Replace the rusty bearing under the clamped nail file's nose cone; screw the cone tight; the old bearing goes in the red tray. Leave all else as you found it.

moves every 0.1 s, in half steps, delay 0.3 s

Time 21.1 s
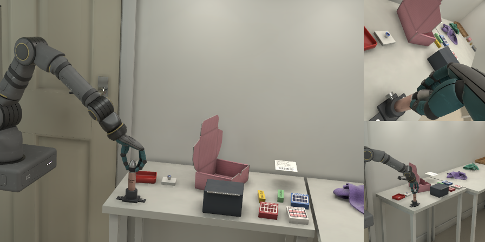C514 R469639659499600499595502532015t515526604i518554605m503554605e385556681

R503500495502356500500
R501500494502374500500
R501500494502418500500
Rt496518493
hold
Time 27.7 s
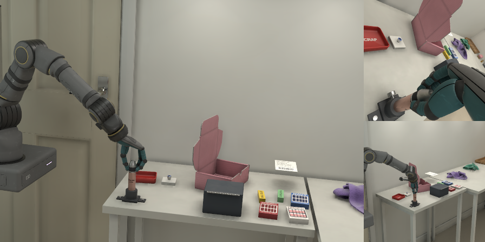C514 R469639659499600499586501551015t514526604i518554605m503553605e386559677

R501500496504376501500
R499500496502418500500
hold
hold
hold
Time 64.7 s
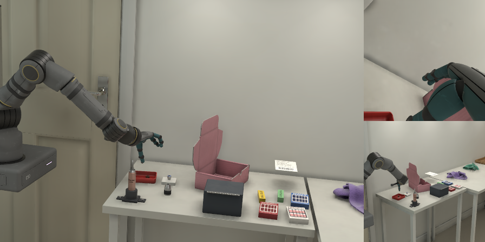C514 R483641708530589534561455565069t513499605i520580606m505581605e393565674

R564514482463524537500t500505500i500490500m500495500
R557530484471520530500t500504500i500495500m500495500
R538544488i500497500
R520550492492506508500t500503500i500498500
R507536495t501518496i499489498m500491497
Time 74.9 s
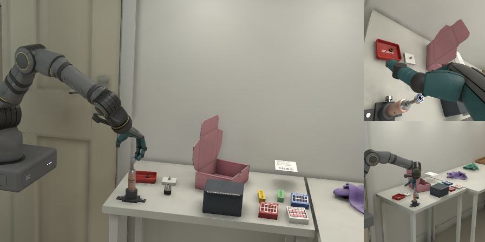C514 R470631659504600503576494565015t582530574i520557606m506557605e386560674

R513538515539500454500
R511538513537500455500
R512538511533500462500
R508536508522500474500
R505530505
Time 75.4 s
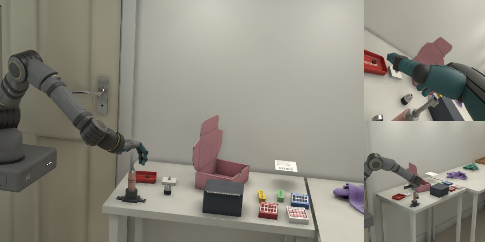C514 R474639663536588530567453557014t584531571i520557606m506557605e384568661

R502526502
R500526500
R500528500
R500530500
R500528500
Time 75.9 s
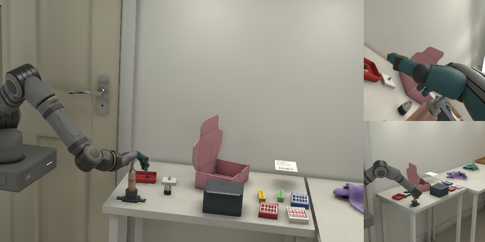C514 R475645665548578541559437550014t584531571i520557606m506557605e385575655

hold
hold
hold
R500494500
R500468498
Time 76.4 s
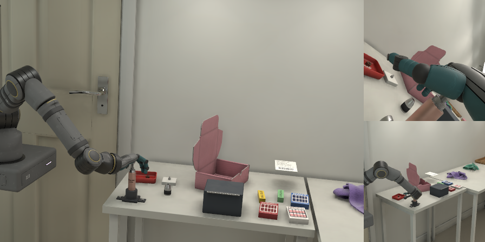C514 R475647665548579539560438551014t584531571i520557606m506557605e386575655

R497442495496500507500
R490426490486500517500
R481432483473500531500
R479444477464500541500
R478452472460500548500
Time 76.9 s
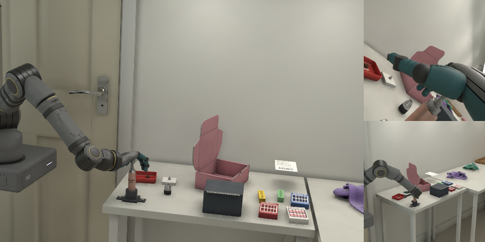C514 R475642665546580538561440552014t584531571i520557606m506557605e384570659

R478454472458502550500
R476456472458502550500
R477460474461502545500
R486472482472502533500
R494486490
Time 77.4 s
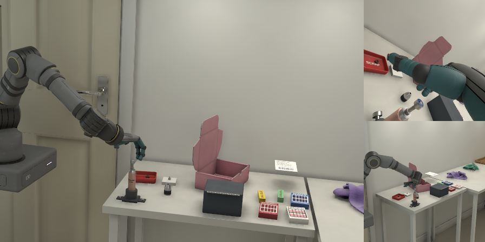C514 R469631659518597515574477563014t584531571i520557606m506557605e383560672

hold
hold
hold
hold
hold
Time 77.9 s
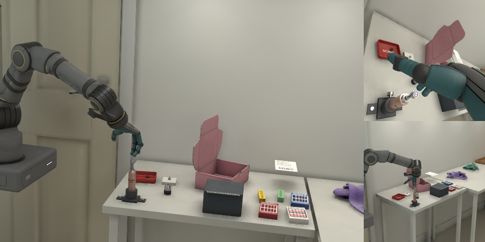C514 R466627656500600500577500564014t584531571i520557606m506557605e384558675

hold
R500500500
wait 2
R500500500t495497507
Rt491495511
hold
Rt492497508
Rt494498506
hold
Rt496499504
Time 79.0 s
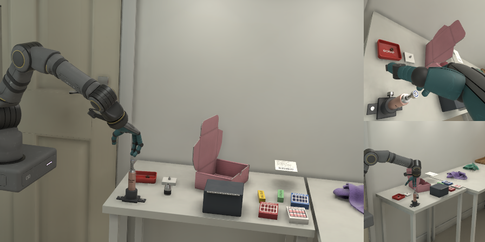C514 R466627656500600500577500564019t575526582i520557606m506557605e384558675

Rt497499503
Rt492497506
Rt481496510
Rt479496511
Rt479497509
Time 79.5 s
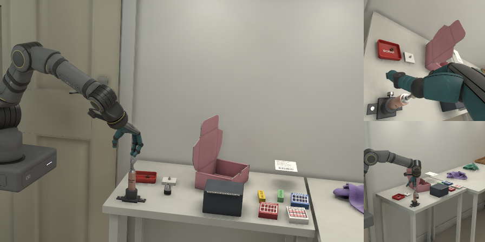C514 R466627656500600500577500564021t567524589i520557606m506557605e384558675

Rt480499507
Rt480500505
R500502500t471501503
R500504500t480501501m500501500
R498508500
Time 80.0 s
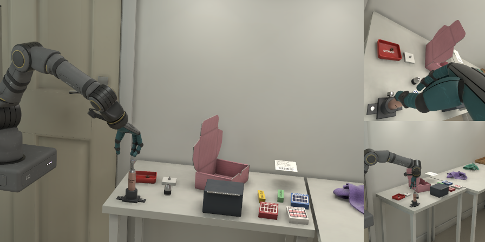C514 R466627656500600500577500564025t535520604i520557606m506557605e384558675

R498508498t495501500
R498510498
R500510498t498500500
R500512500
R500514500
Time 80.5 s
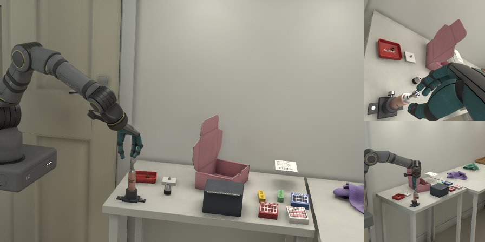C514 R466628656500600500577500564024t514521605i520557606m506558605e384558675

R498518500
R498520498
R498526498
R498534498i500501500
R499538496
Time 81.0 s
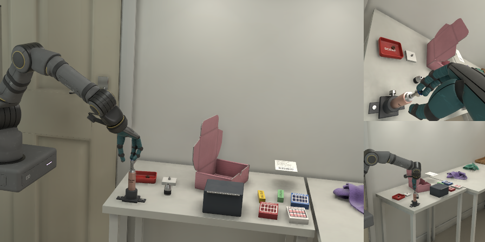C514 R466630656501600500577499564024t513521605i520557606m506558605e384559675

R497540495m500501501
R497546495m500502502
R497544495
R497536497m500503502
R497532495i499502501
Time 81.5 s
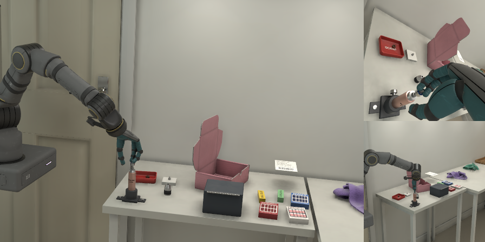C514 R466634656502600500577498564023t513521605i520557605m505556604e385560674

hold
Rm501504502
R499532496500500508500m501504503
R499532494504500511500
R499532494505500513500m501505503
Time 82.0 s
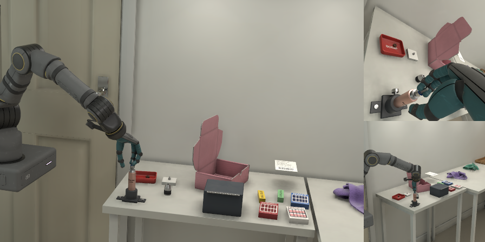C514 R466635656503600501577497564023t513521605i520557605m505556604e385560673

Ri500502502
Rm502506503
Ri500503502
hold
Rm501506503
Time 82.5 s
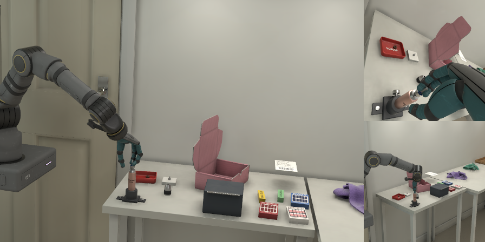C514 R466634656500600504577498564023t513521605i520557605m505556605e386561672

Rm501506503
Rm501507503
R497530497
R498508498
R498484498499500506500m500507503
R498462500i499502500
R500446500
R500454500i499499499m500501500
R500476500i500499499m500497498
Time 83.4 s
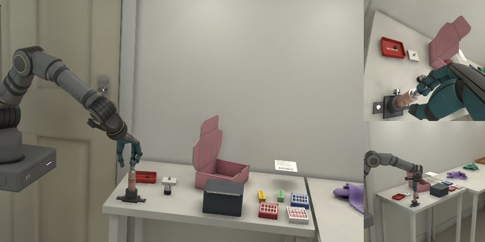C514 R466634655498600504577499564027t513521605i520560607m506560607e386561673

Ri501498500m500495498
Rm500495498
Ri500499500
hold
Rt500499500i500501500
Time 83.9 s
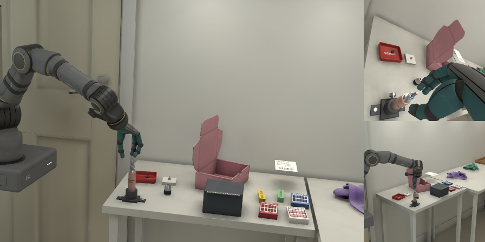C514 R466627655497600504577500564026t513521605i520559606m506560606e385560674

Rt499493501i500509502m500505501
Rt499482501i499520501m499515501
Rt500474500i498526499m498525501
Rt500476498i498522497m498526499
hold
Rt500493498
hold
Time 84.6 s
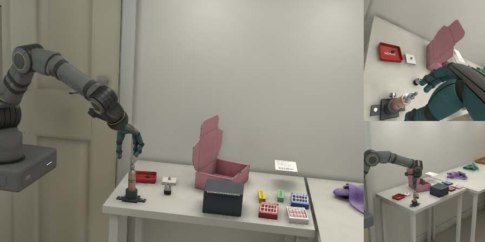C514 R466627655497600504577500564066t512500606i519581607m504577607e385560674

hold
R520500511t500509501i500495501m500495500
R543498526498502500500t500515501i500489501m500489500
R576498546497504497500t500515501i500488501m500488500
R595498559497508497500t500512500i500489500m500489500
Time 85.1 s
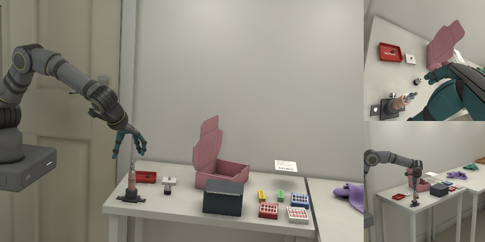C514 R466627655497600504577500564081t512490603i518589604m504589605e385560674

R610498568497508497500t500505500i500490500m500489500
R613504571497508497500t500504500i500497500m500495500
R606530567497508497500i500496500m500495500
R591562558497506495500t500506500m500499500
R559594536t501520497i500489499m500495499
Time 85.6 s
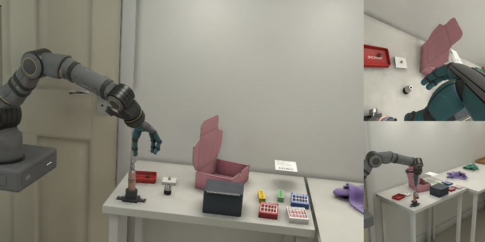C514 R483626666498600502579501561051t513508605i518571606m504572605e396566677

R533608518498502498500t500502500i500499500m500498500
R509602504t500495500m499500500
R502582500m500501500
R498550500m500501500
hold
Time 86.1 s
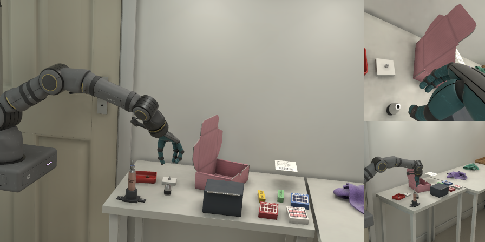C514 R498642675499600500581501558036t513518604i518565605m504567605e406578678

hold
Rt500499500
hold
hold
hold
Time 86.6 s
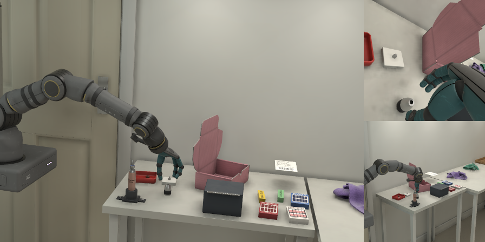C514 R498650675499600500581500558046t512510604i518568606m503569605e407579677

R502518498t500503500i500497500m500497500
R505536497500502498500t500509500i500492500m500492500
R505554497t500512500i500488500m500488500
R503556497t500511500i500487500m500488500
R500550500t500510500i500493500m500495500
R500540500t500503500i500495500m500495500
R500524500i500496499m500499500
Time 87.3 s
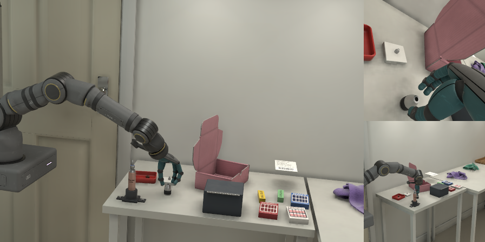C514 R499657675500600500582500557024t512520604i518557606m504557605e408583676

Rt501504498i500493498m500498499
Rt501510497i499492497m500497498
Rt501509497i499495498m500498499
Ri499495498
Rt501509497i500494498
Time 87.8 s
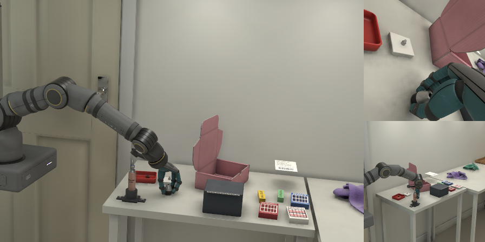C514 R499663675500600500582500557017t512523604i518552605m503554605e409585675

Rt501509498
hold
hold
R500476500
R500448500e493474515
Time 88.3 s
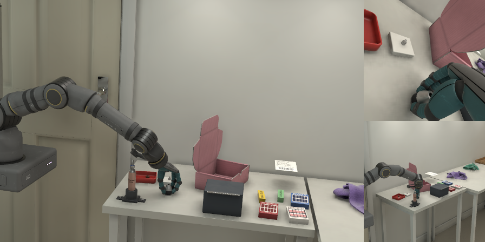C514 R499663675500600500582500557017t512524604i518552605m503554605e409585675

R500410500t501510498i499492498m500496499
R498386500
R498370500
R497364497500498500500
R485376493500488500500
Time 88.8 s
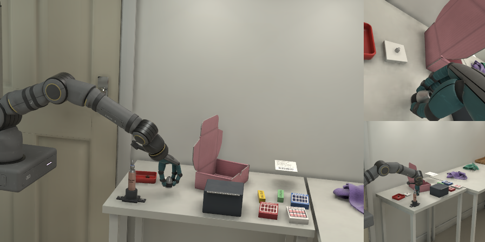C514 R499651675500600500582500557016t512524604i518552605m503553605e407580678

R469394483500476500500
R449432472500458502500t501511497
R435464463500440502500t502513496i500491497
R424492456500430502500t502515496i500490497m501496499
R418504453500424500500t502515495
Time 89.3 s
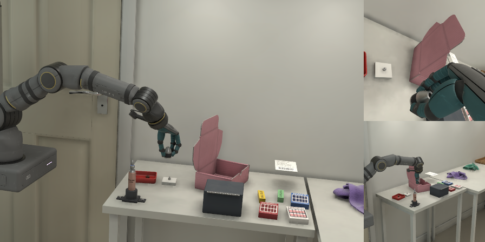C514 R494627673501600500575500566016t512524604i517552605m503553605e403573678

R415508452502424500500m500495498
R415508452502424500500
R423508458502432502500
R434506465500442502500
R458504478500462502500
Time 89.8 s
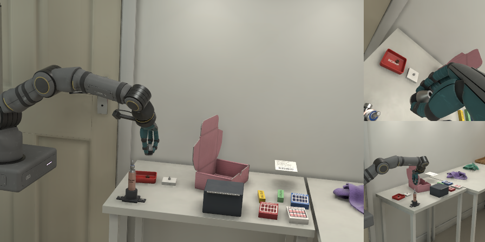C514 R478626663501600500531500595015t513525604i518552606m503553605e401577670

R478502489
Rt501509498i499492498m501497499
hold
hold
Rt501510497
